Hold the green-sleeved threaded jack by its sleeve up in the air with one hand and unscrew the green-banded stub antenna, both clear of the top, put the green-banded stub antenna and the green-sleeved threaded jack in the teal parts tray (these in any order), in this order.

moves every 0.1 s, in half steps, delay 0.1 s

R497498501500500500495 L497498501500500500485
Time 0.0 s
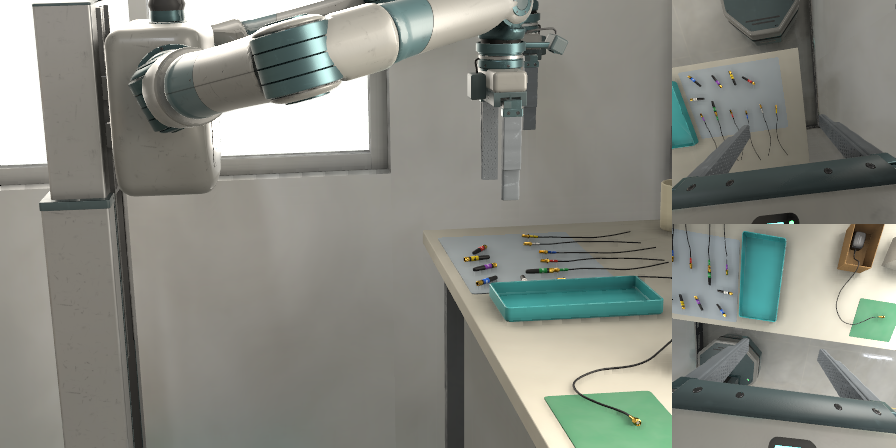C515 R557587625500600500506500400128e485533581 L588586760500600500493500600128e524529817

R501500509 L497498501500528500500
R510504522500500500483 L497498501500572500484
R526514550 L497498503500614500500
R543524581500500500484 L497500503500636500484e504512495
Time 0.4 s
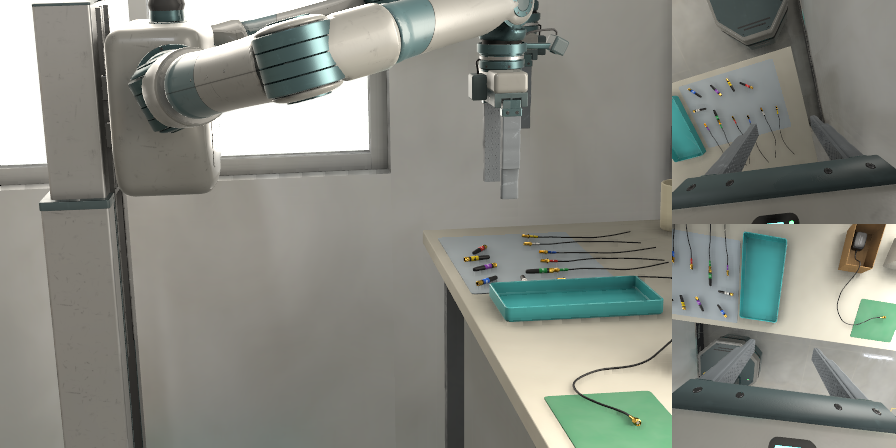C515 R557587626500600500506500400106e485533581 L588585760500600500506500600097e525529817

R558532607 L499500504500646500500
R565540619500500500484 L497500503500650500485
R567542625e597496584 L497498501500650500500e504510493
R567546625501500498483 L497496501500650500485
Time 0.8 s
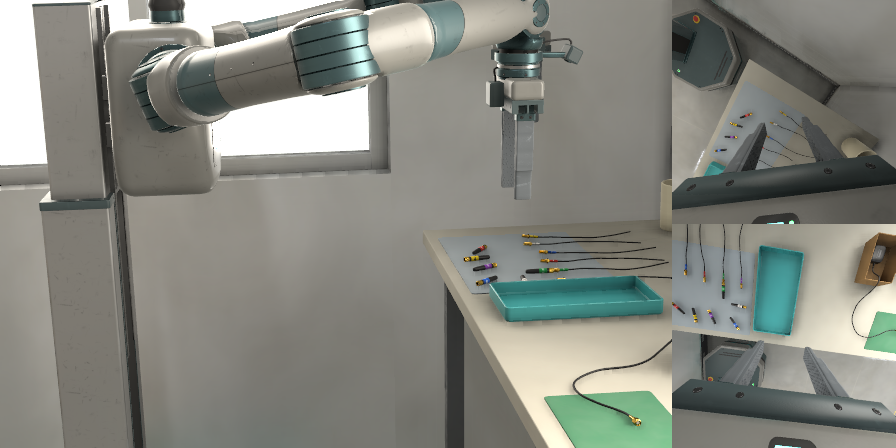C515 R566593642499600500506500400074e497532589 L588586760500600500580500560066e525531817

R565548624 L497496501500650500500
R565552624499500497484 L497498501500650500484e502510494
R566556622 L497498501498652499500
R566558622501500498484 L497498501500652500485
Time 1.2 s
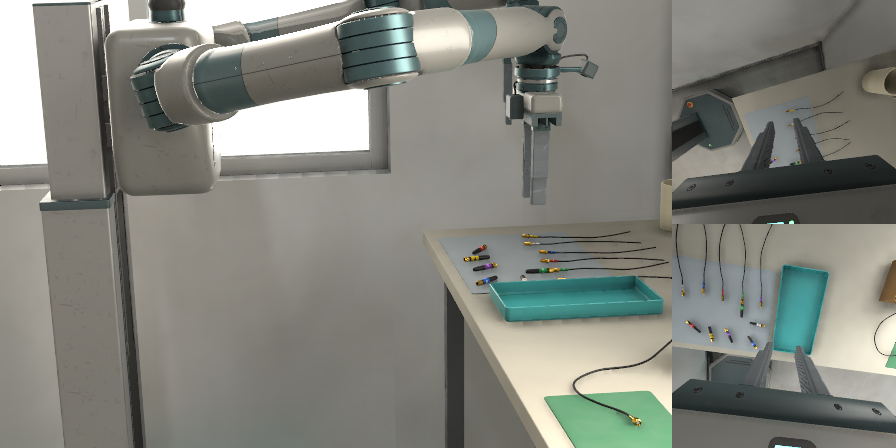C515 R577601661499600500506500400041e511532603 L588586760500600500599500483035e525533816

R565564619 L497498501500652500500e502508494
R561568616501500498497 L496498501500650500500
R559578609 L497498501500622500500
R555588604e557548611 L497498501498578499500
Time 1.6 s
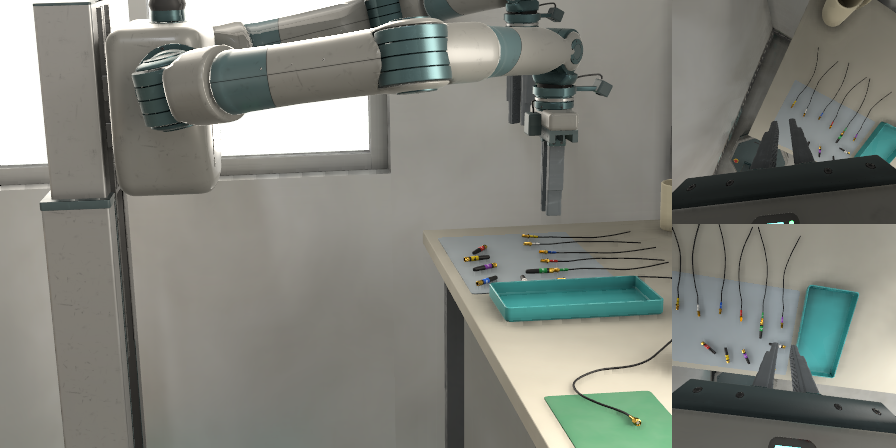C515 R586610678499600500506500400022e524537620 L588586760500600500562500422020e525533816

R546592586
R534588564
R521572540 L496498501500504500500
R510556520
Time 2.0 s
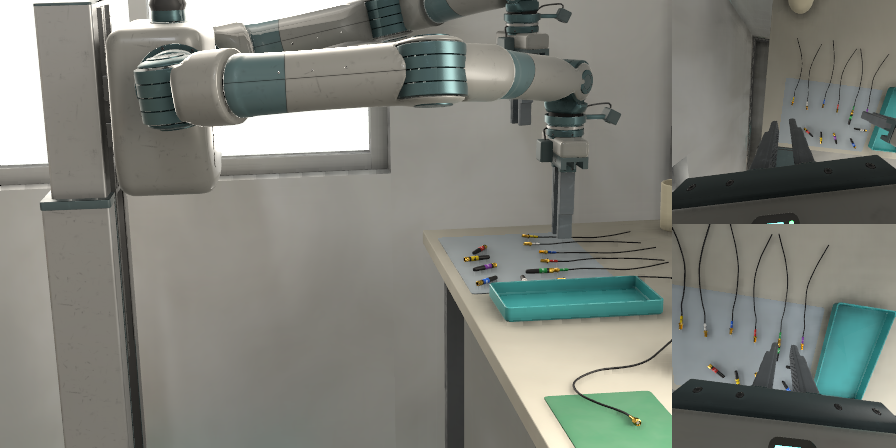C515 R595626693499600499506499400022e532544636 L588586760500600500533500406020e526534817

R503534509
hold
hold
hold
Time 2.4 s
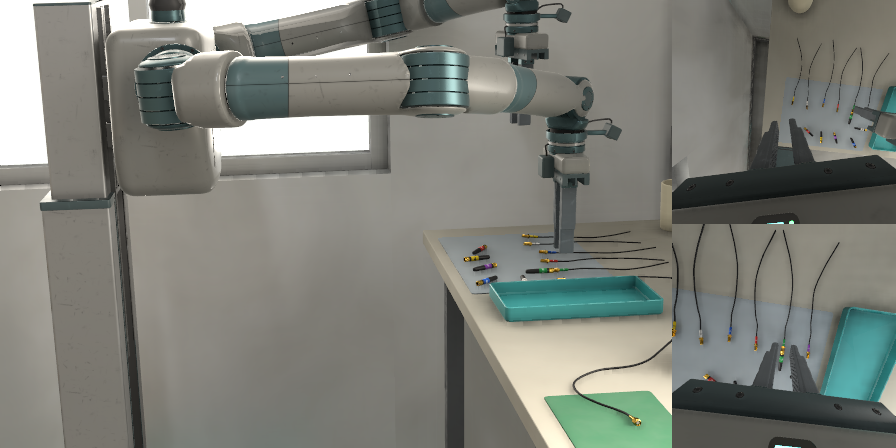C515 R596632695500600500506500400022e533548639 L588586760500600500533500405020e526534817

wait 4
R496498501 L496496501
R496496501
hold
hold
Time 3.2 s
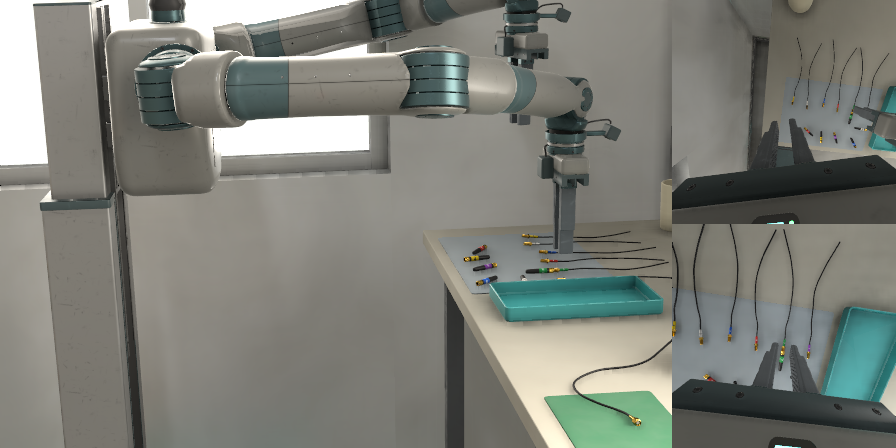C515 R596632695500600500506500400022e533548639 L587585760500600500533500405020e525534817

hold
R498502499500500500495
R498526499
R500552500
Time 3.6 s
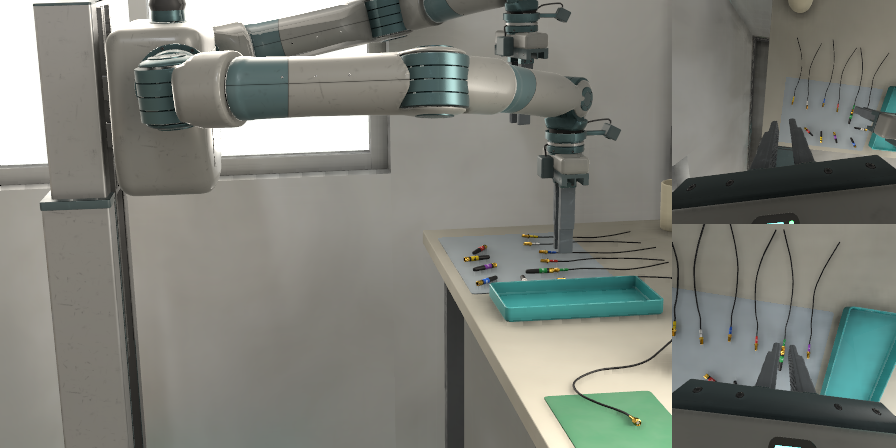C515 R596632695500600500506500400017e533548639 L587585760500600500533500405020e525534817

R498558499
R499548502
R497528501
R497516501
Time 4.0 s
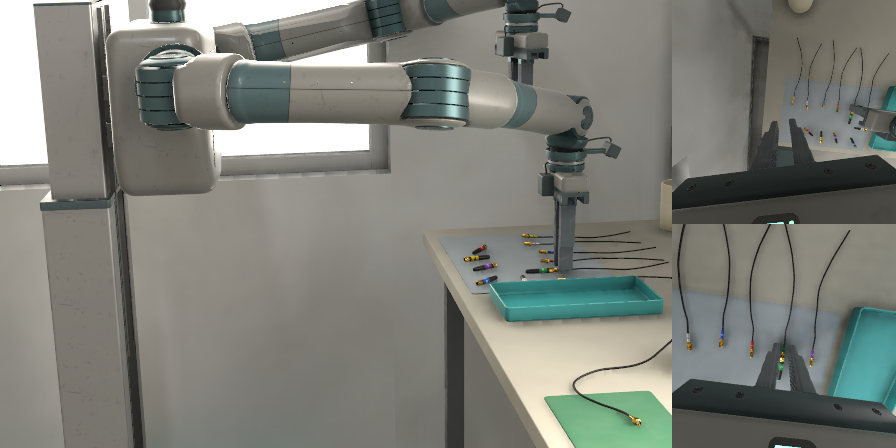C515 R596640695500600500506500400017e533553640 L588585760500600500533500405020e525534817

hold
hold
hold
R498500499501500498483
hold
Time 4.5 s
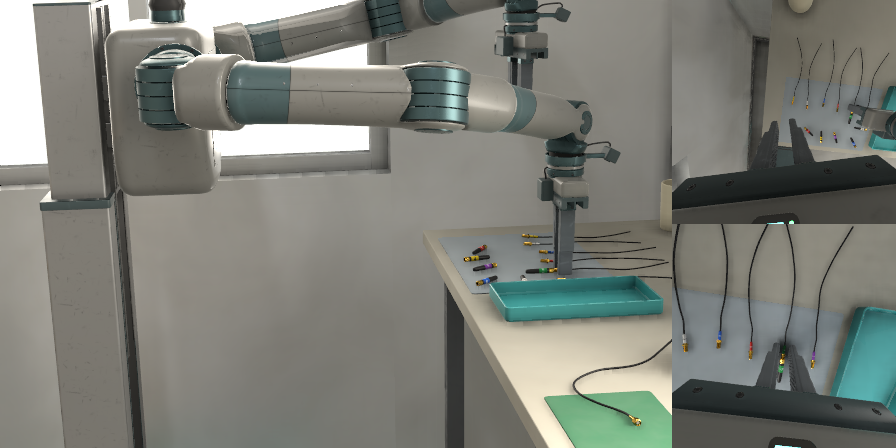C515 R596642695500600500506500400017e533554640 L587585760500600500533500405020e525534817

hold
hold
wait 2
R498488499 L495498490500502500500
R498470499 L491498476498506499500
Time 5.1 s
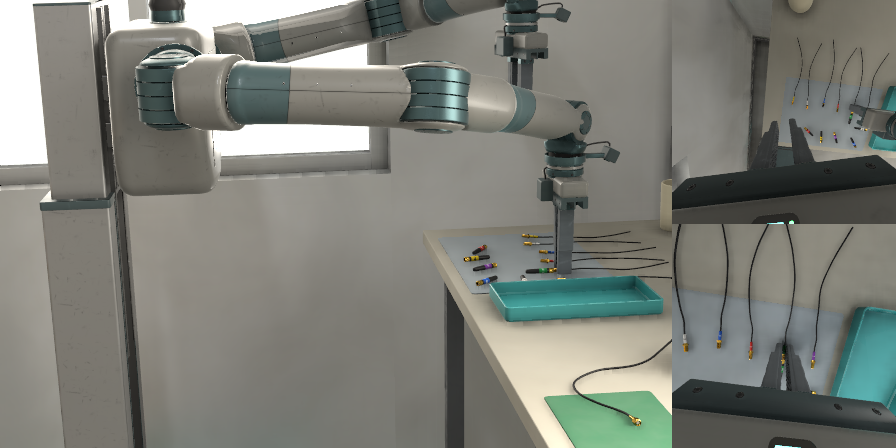C515 R596642695500600500506500400007e533554639 L587585760500600500533500405020e525534817

R498432499 L485498449492514498500
R496394499 L480496426489520496500e505506477
R495368496 L476496412483524494500e507510477
R493358489499502502500 L474496405479526493500e506512481
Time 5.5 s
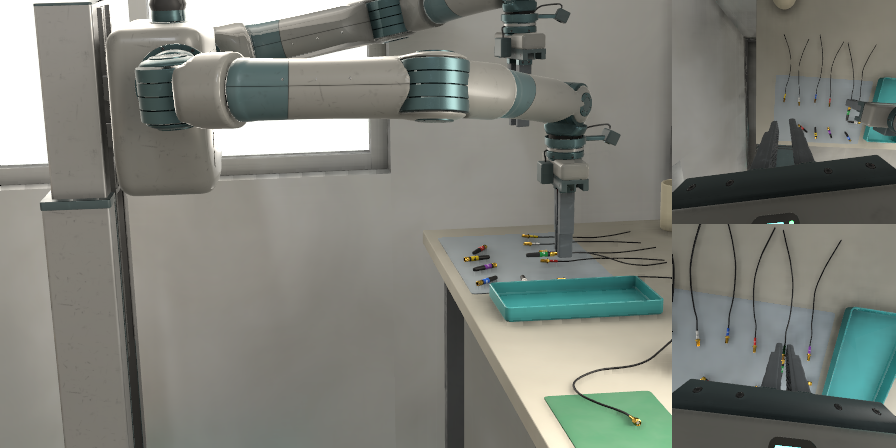C515 R596631695501600500506500400007e533550638 L586585752501600496526496403020e526535815

R488360479501508503500 L476498406475526492500
R485368470501516504500 L478498407473524491500
R481390462504528508500 L479498409471524491500
R479414460506538508500e481458473 L480496412471522491500
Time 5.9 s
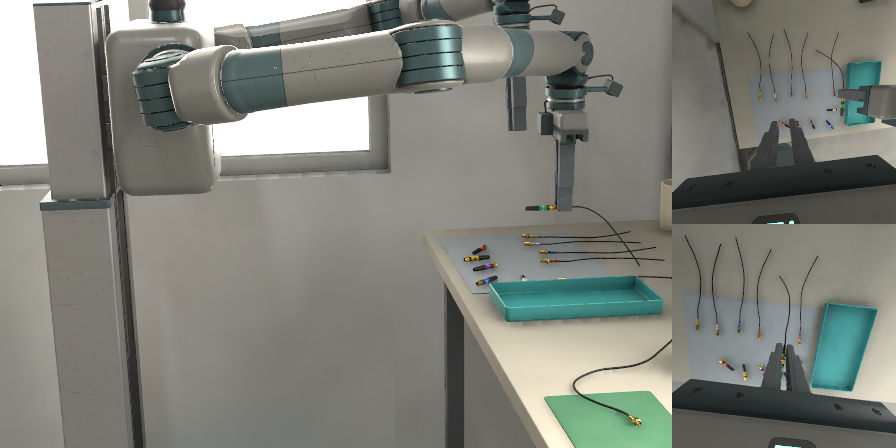C515 R595610691500600501501501400007e531539635 L582585737504599483512483402020e527537813

R480436458506544508500 L481496414470522490500
R481452460506546508500 L483496417470520488500
R481462460507548511500 L483496417468520488500
R483470463507550511500 L484496419468518488500e501540504
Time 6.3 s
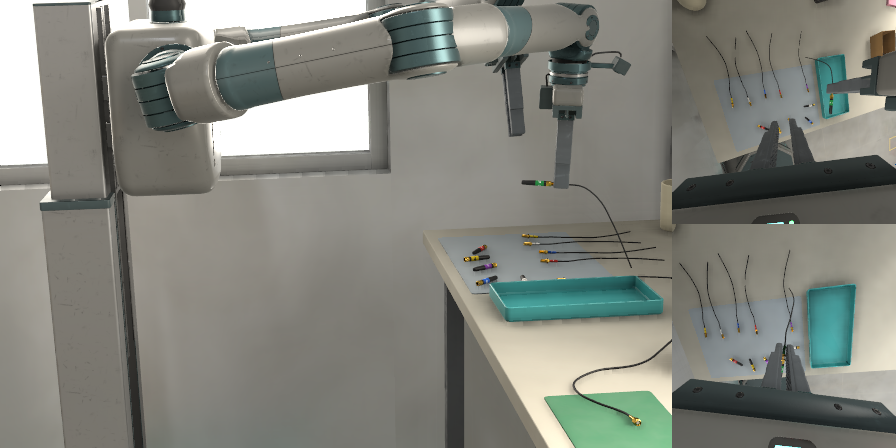C515 R592600684496600505478504403007e527532629 L580585723506594468499468405020e528542812

R482474465508550509500 L485496422467518485500
R482478465508550509500 L485496424467518485500
R482480465506548508500 L486494426468516483500
R482482465507548511500 L486494426468516483500
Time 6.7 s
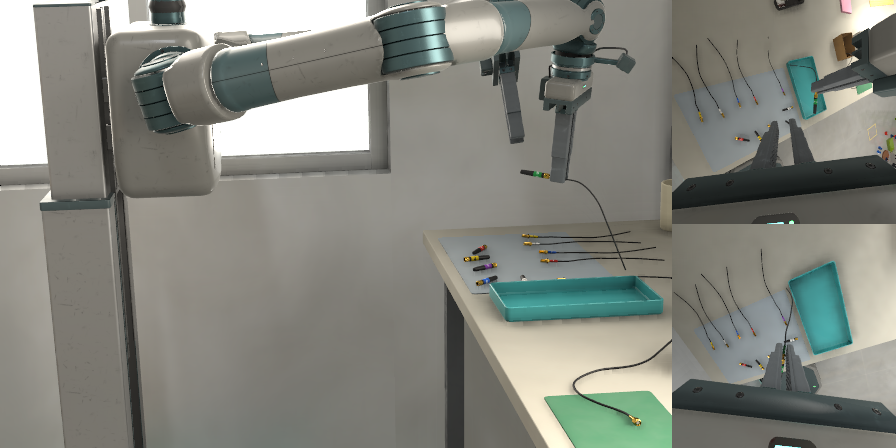C515 R590596679493599510452506412007e524532624 L578585711509587451487453413020e528548813

R482484465507550511500e485496470 L488496427468514483500
R483486463508550509500 L487496429466514483500
R483488463508550509500 L489496429466514483500
R483488463506550508500 L490496432466514483500
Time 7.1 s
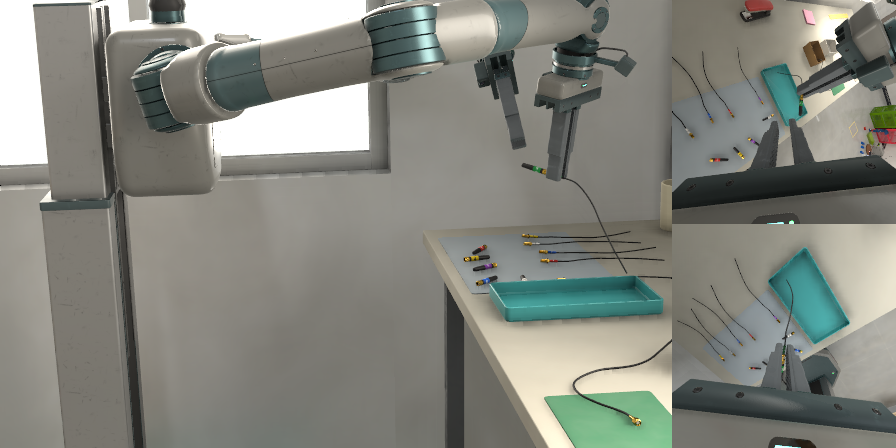C515 R587594673491598516430506429007e521531617 L576584699512576437475440424020e528556813

R483490461508548509500 L492496432466512481500
R481490460508548509500 L492496434466510481500
R481492456508550509500 L493496437466510481500
R478490451507550511500 L493494437466510481500
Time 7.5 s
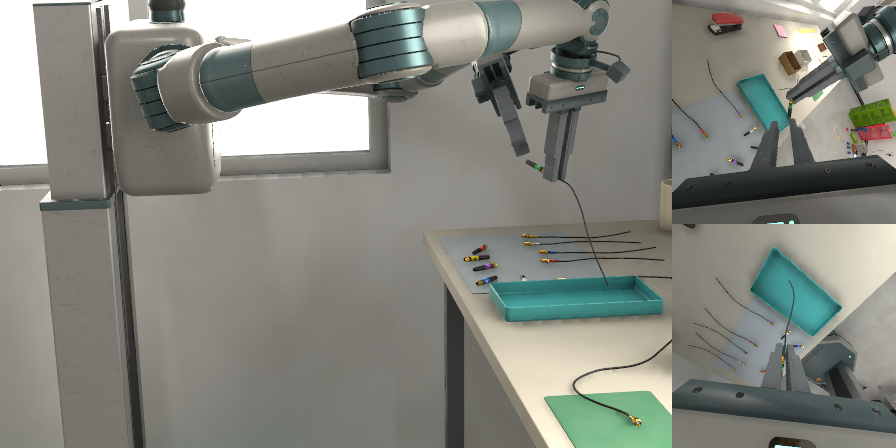C515 R585593666492597522414504450007e516531610 L576584688515562423464431437020e528566812

R475492441505548510500 L497496438465508478500
R473492433506546508500 L497498438465508478500
R475494433504534506500e458504453 L498500441465506478500
R478496445503522503500 L499500443467506479500
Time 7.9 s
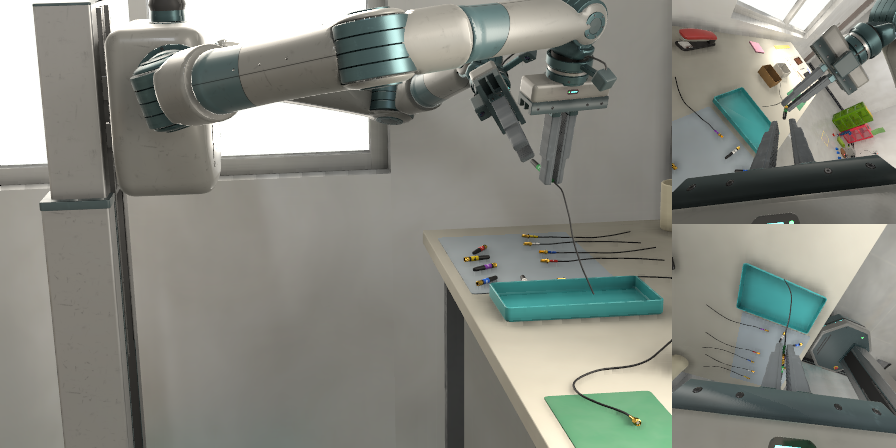C515 R581592657494596528403501474007e510532602 L575584678516546413453426452020e526577809

R484496463501512503500 L501500456472504483500
R490498484 L502500469479502487500
L501500484
hold
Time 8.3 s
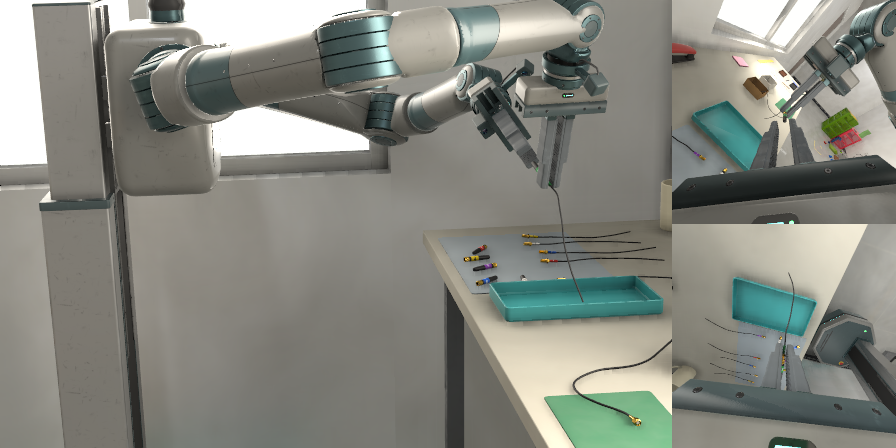C515 R580592651495595529402500481007e505532596 L576585671518532407446424463020e524588805

hold
hold
hold
hold
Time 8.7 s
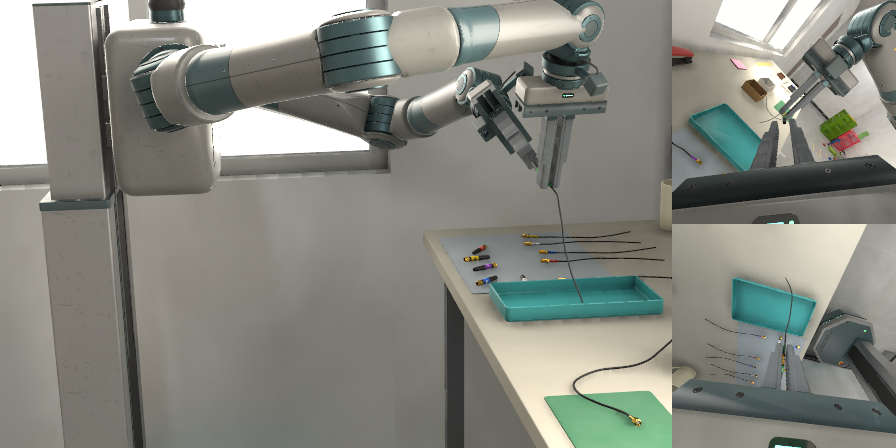C515 R579592650495596529402500482007e505532596 L576585670518530406444424465020e523589804

hold
hold
R499496504 L497496503
hold
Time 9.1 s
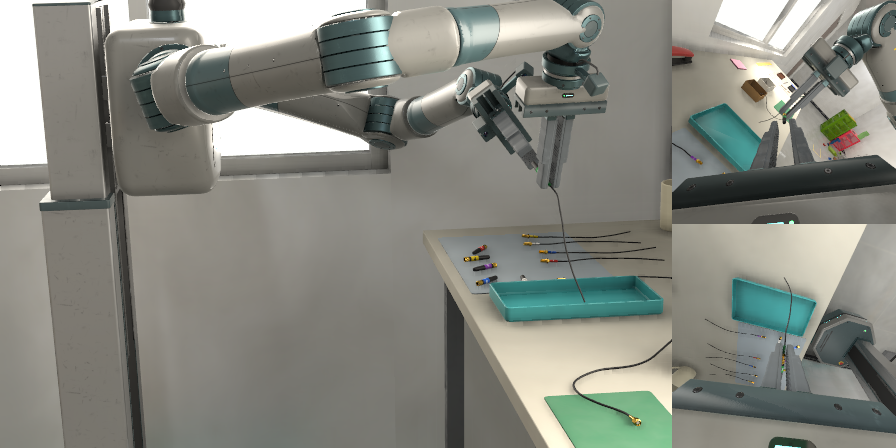C515 R579592650495596529402500482007e505532596 L576585670518530406444424465020e523589804

hold
hold
hold
hold
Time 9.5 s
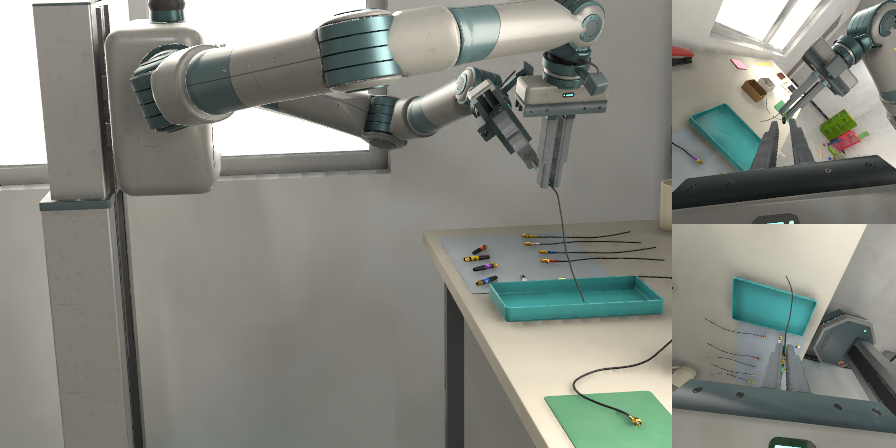C515 R580592651494596529402500482007e505532597 L576585670518530406444424465020e523589804

hold
hold
L501504477502504488497
L507514452504508476495e506498449
L509520425505512464500
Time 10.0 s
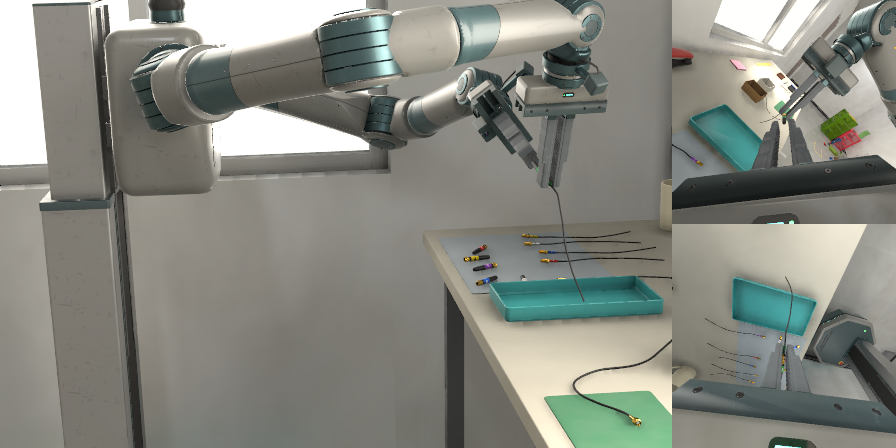C515 R580592651495596529402500482007e505532597 L576585669518530406442426466015e524589804

R497498501 L513524420507514460500
L509520433507510466500
L505512458504506476500
L500504479
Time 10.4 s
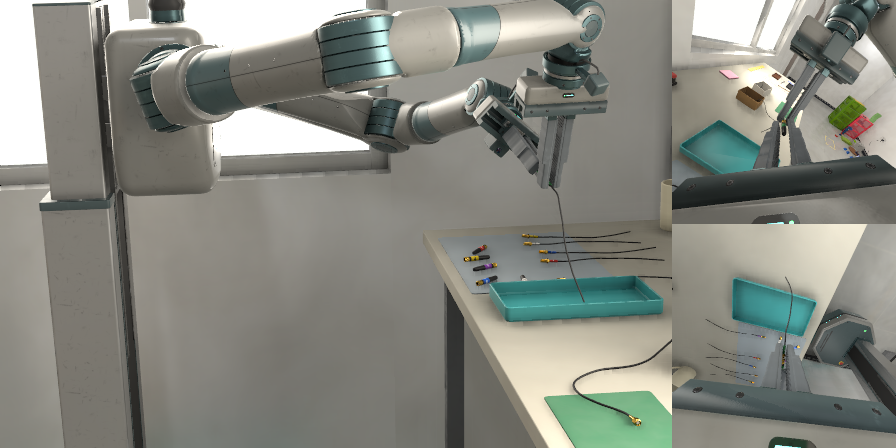C515 R580592651495596529402500482007e505532597 L578589657517530406427440468015e524589792

hold
hold
L498498499
R497498501
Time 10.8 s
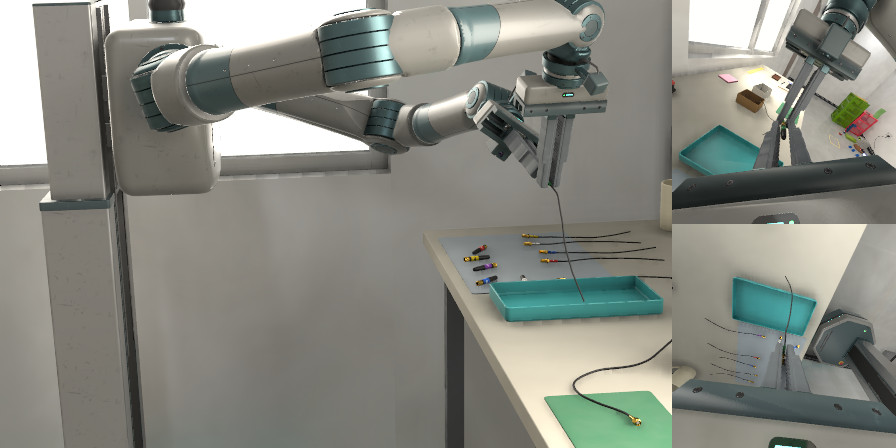C515 R580592651495596529402500482007e505532597 L579589655518529406424443468015e524589790

L497498501500500500485
hold
hold
hold
hold
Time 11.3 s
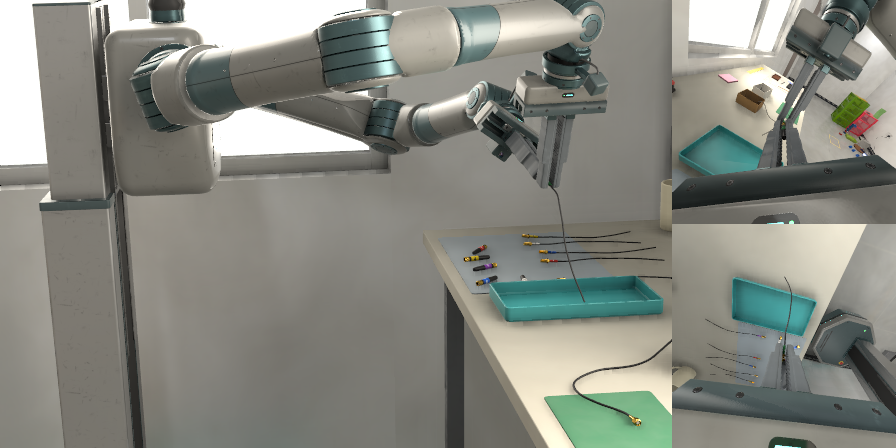C515 R580592651494596529402500482007e505532597 L579589655518529406424443468008e524589789

hold
L497496503492488544500
L497496503484474587500
L497496501477462623500e498504493
L497498501475456637500
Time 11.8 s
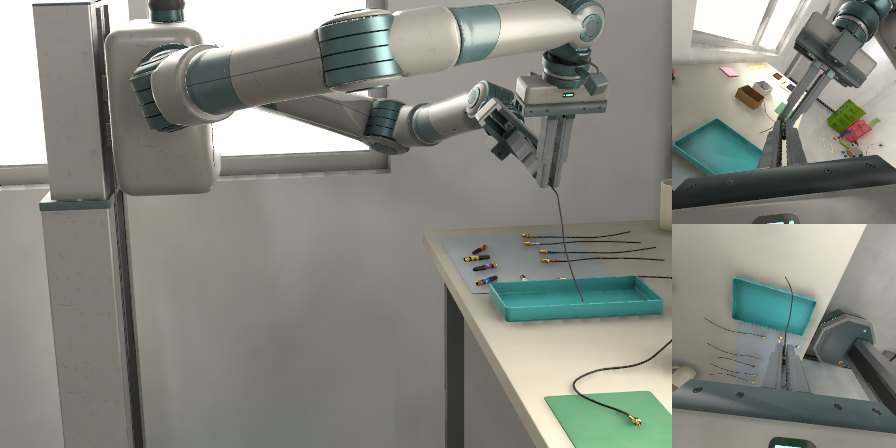C515 R579592651494596529402500482007e505532597 L579589655517529406437430466008e524590789

L497498501474456641500
L497498503475458637500
L497498503482468601500
R497496501501500498510 L497496501489482560500
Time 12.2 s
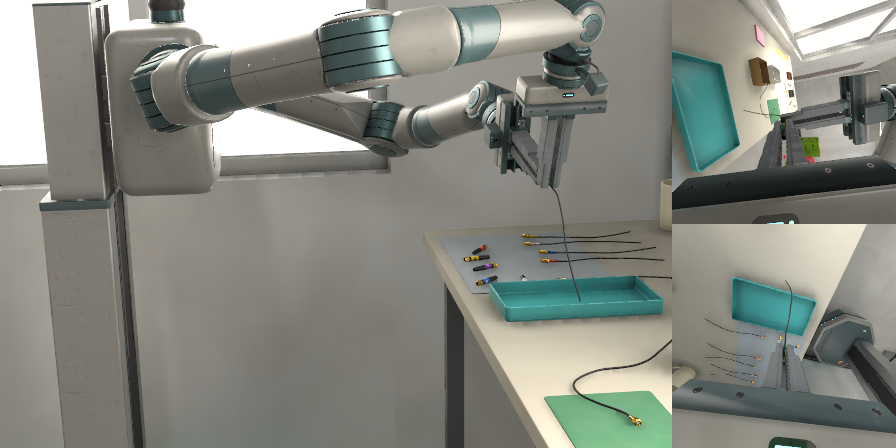C515 R580592651494596529402500482007e505532597 L579589655518529406510404472008e524591789

R497496501500500500506
hold
R497498503500500500500 L497498503
R497498501 L497498503
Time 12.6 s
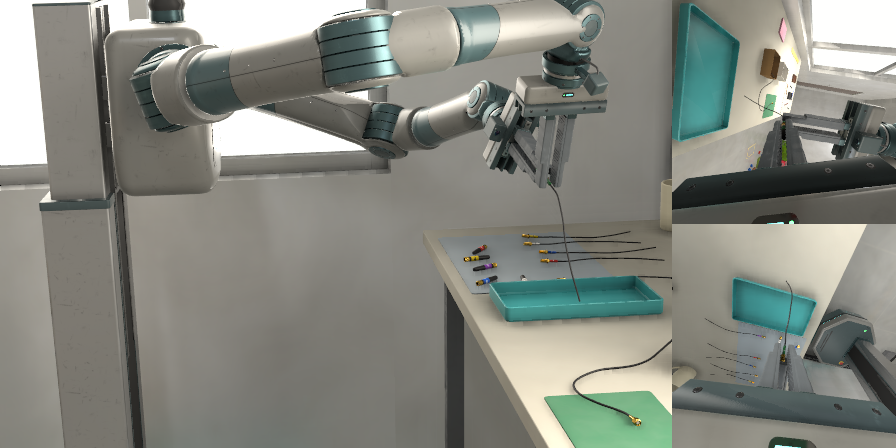C515 R580592651494596529402500482013e505532597 L579589655517529406536409478008e524591788

R499500496
R501502490501498498500
hold
hold
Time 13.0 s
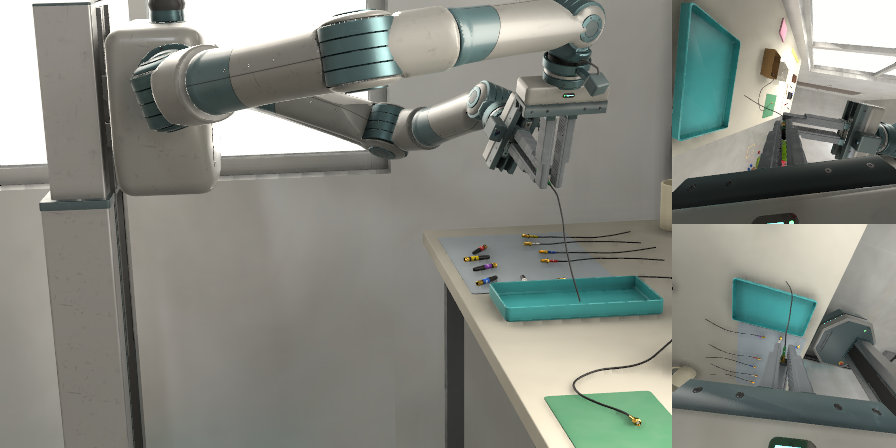C515 R580592650495595529402500481013e505532596 L579589655517529406536409478008e524591788

R498498499
hold
R497498501500500500487
hold
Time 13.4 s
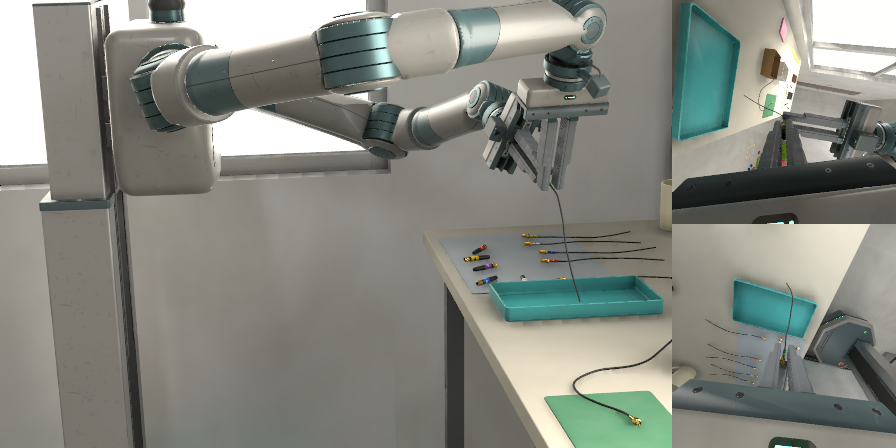C515 R580592649495595529402501481013e505533596 L579589655517529406536409478008e524591788

hold
hold
Le504490501
Le508478507
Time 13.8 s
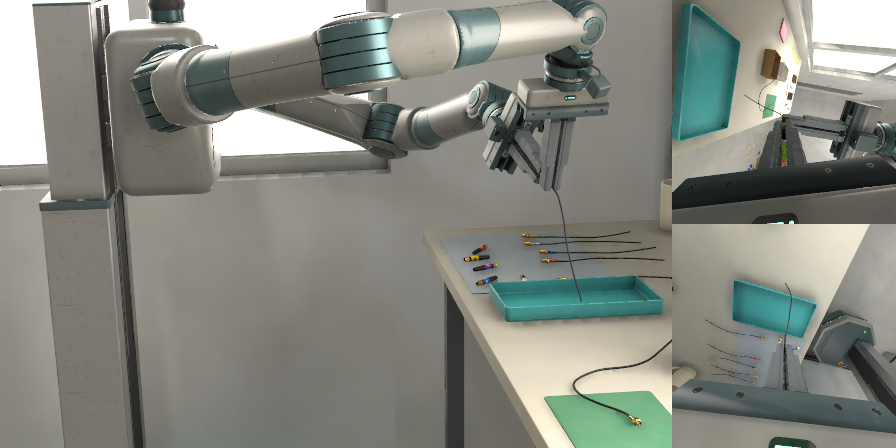C515 R580593649495595529402500481003e505533596 L579589655518529406536409478008e524591788

Le513466513
L495496503498498506500e515460513
L495496503492486544500e510472507
L495496503485474586500
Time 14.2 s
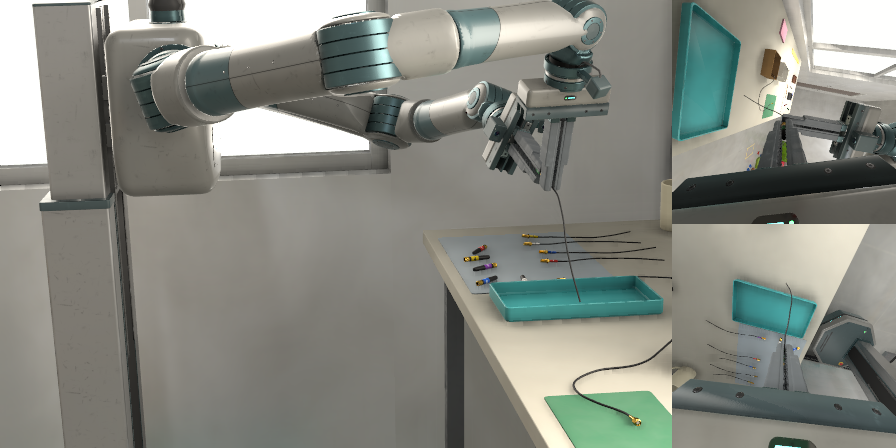C515 R580593649495595529402500481003e505533596 L579589655518529406537410479008e525587790

L497496503478464619500e501496496
L497496501475458635500
L497496501474456641500e501496496
L495496503473456643500
